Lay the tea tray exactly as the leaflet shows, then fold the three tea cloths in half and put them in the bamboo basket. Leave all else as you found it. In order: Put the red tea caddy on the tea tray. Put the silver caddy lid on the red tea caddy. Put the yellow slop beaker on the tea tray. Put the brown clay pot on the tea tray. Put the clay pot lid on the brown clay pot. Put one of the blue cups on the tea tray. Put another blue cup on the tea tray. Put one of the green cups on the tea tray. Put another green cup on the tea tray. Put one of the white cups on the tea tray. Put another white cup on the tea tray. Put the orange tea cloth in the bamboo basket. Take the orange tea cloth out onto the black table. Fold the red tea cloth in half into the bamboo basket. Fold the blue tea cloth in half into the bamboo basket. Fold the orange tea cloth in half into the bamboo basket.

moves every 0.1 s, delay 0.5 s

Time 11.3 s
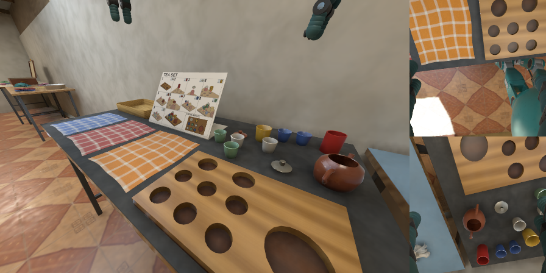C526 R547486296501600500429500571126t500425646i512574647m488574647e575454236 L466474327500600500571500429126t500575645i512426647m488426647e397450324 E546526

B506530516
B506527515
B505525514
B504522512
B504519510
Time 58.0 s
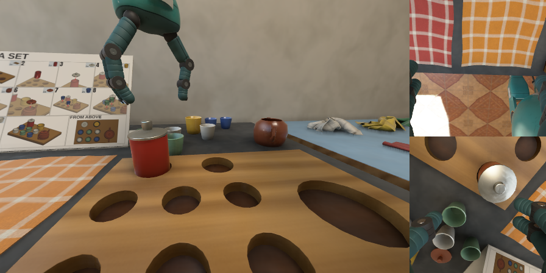C517 R483495314498600505422501438081t500451645i512548647m488548647e558448309 L404465269500600500600500508126t500575645i512426647m488426647e375421202 E494517

R509501543505512502500
R509503542505512503500
R508502542505512503500
R508503542505512502500
R506508540504510502500
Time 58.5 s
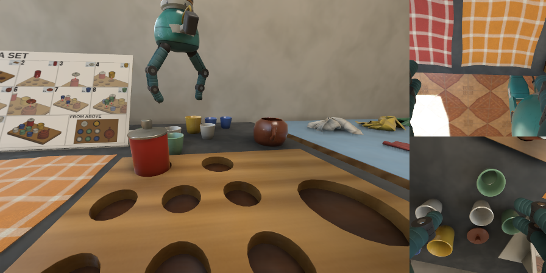C517 R488496338496599514410502457081t500451645i512548647m488548647e562448310 L404465269500600500600500508126t500575645i512426647m488426647e375421202 E494517

R504512536503507502500e489506501
R501517531502504501500e487508500
R498519526e483509500
R497522519
R498522514501500500500
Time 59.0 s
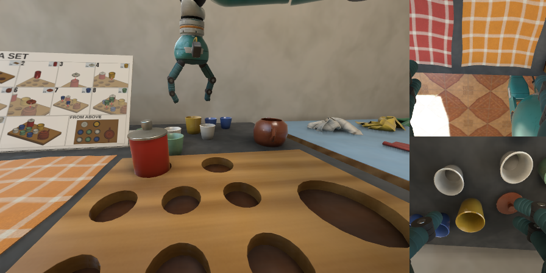C517 R493498361495597523403501478081t500451645i512548647m488548647e559451310 L404465269500600500600500508126t500575645i512426647m488426647e375421202 E494517

R499520509
R499519506
R499516504
R499513503
R499509502
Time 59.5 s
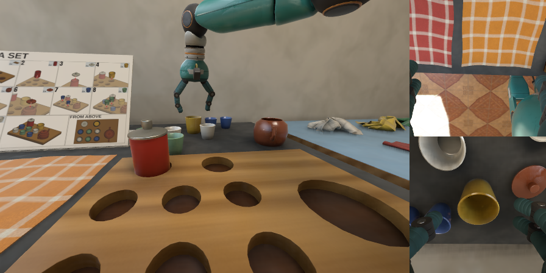C517 R493509374496597524402500481081t500451645i512548647m488548647e551456310 L404465269500600500600500508126t500575645i512426647m488426647e375421202 E494517

R499506502
hold
hold
hold
Rt500507500i500495500m500495500
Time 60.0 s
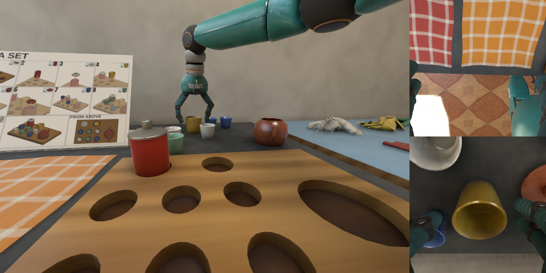C517 R493517377496597525402500481081t500451645i512548647m488548647e549461310 L404465269500600500600500508126t500575645i512426647m488426647e375421202 E494517

hold
Ri500495500m500495500
Rt500504500i500495500m500495500
Rt500504500i500495500m500495500
Rt500504500i500495500m500495500
Rt500505500i500495500m500495500
